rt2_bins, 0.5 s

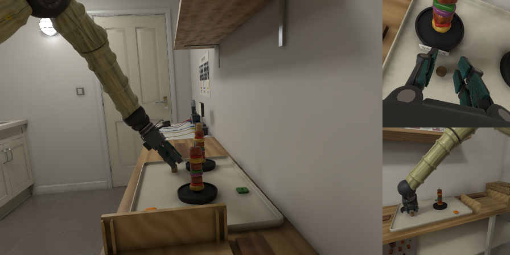R 795 158 58, 60 -8 -79, -13 -99 0, 43. Camera 656 -751 343, 22 96 -17, 97 -24 -5

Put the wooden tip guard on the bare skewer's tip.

0 128 128 116 128 128 128 158
